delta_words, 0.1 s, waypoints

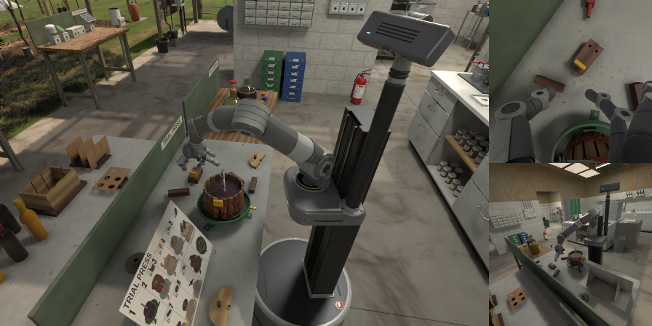R -252 862 1098, -22 94 25, 88 9 46, 55, tips 0 -40 175, 30 125 157, 0 38 178, -30 125 157. Base. Camera 1790, 1 61 79, 100 -1 0

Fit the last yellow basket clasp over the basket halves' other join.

R left 9 down 21 away 25 cw 15 tipright 2 open 1t500500500i500499501m500499500r500499501
